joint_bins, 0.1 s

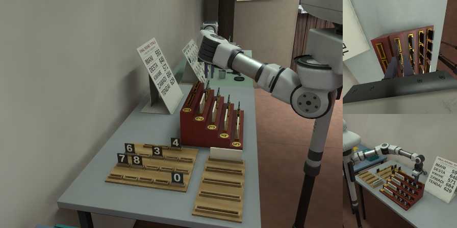R joints 36 106 97 65 73 91 -1, 473 -591 221, 1 1 -100, -99 16 -1, 17. Torso joints 637. Base. Camera 627 780 664, 3 -90 -43, -100 -1 -4

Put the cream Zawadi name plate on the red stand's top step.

116 132 125 145 124 127 109 60 128 128 128 128
